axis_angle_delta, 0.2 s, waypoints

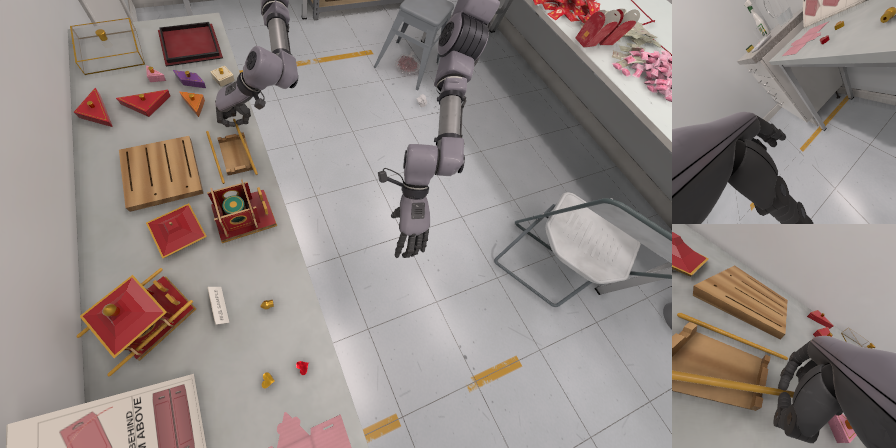R 234 -463 833, 0 0 -100, -2 -100 0, 0, tips 15 35 108, 21 51 109, 5 45 63, -12 43 55, -27 39 54. L 609 -14 814, 0 0 -100, -100 0 0, 96, tips 15 12 123, 26 -105 124, 5 -106 125, -16 -106 122, -40 -102 103. Base. Camera 916 -295 1570, -41 13 -90, 9 99 10

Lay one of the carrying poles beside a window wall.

right position: 1.0 -0.1 1.0; rotation: -0.04 0.06 1.00 0.4; thumb: 0.2 0.6 -0.3; index: 0.0 -0.6 -0.4; middle: 0.0 -0.1 0.0; ring: 0.0 -0.1 0.1; little: 0.0 0.0 0.0
left position: 0.0 0.0 -0.1
base: 0.0 0.0 0.0
